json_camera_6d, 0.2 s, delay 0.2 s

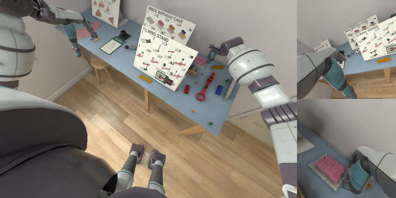R 499 -328 830, -6 38 92, 42 -83 37, 10, tips 24 36 133, 26 80 135, 9 55 93. L -306 -274 488, 0 41 91, -31 87 -39, 119, tips 21 14 152, 30 -130 154, 6 -130 154. Base. Camera 679, 0 -41 -91
{"right": {"position": [0.499, -0.328, 0.830], "rotation": [-0.908, -0.406, 0.105, 0.415, -0.833, 0.366], "gripper": 0.010, "thumb": [0.024, 0.036, 0.133], "index": [0.026, 0.080, 0.135], "middle": [0.009, 0.055, 0.093]}, "left": {"position": [-0.306, -0.274, 0.488], "rotation": [0.950, 0.284, -0.128, -0.311, 0.868, -0.387], "gripper": 0.119, "thumb": [0.021, 0.014, 0.152], "index": [0.030, -0.130, 0.154], "middle": [0.006, -0.130, 0.154]}, "base": [0.000, 0.000, 0.000]}

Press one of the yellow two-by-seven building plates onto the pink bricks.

{"right": {"position": [0.564, -0.302, 0.827], "rotation": [-0.988, -0.155, -0.016, 0.135, -0.905, 0.404], "gripper": 0.011, "thumb": [0.025, 0.036, 0.133], "index": [0.026, 0.080, 0.135], "middle": [0.009, 0.055, 0.093]}, "left": {"position": [-0.306, -0.273, 0.489], "rotation": [0.950, 0.284, -0.128, -0.311, 0.867, -0.390], "gripper": 0.119, "thumb": [0.021, 0.014, 0.152], "index": [0.030, -0.130, 0.154], "middle": [0.006, -0.130, 0.154]}, "base": [0.000, 0.000, 0.000]}
